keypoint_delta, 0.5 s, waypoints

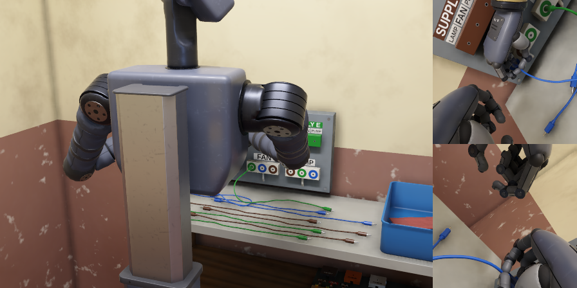R -27 586 1703, -21 91 36, -87 -34 36, 0, tips 18 39 106, 19 52 108, 7 45 63, -10 42 56, -22 42 51. L -138 532 1624, -26 94 23, -58 5 -82, 9, tips 17 -30 106, 18 -64 108, 7 -43 74, -10 -40 66, -21 -39 59. Base. Camera 673, 0 28 96, 100 2 0

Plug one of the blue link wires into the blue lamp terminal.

R503500503502500503503500503t503523484i505478482m500499500r500500500l500500500 L503502504496500496501500503t500500500i500500500m500500499r500500500l500500500 B501500499
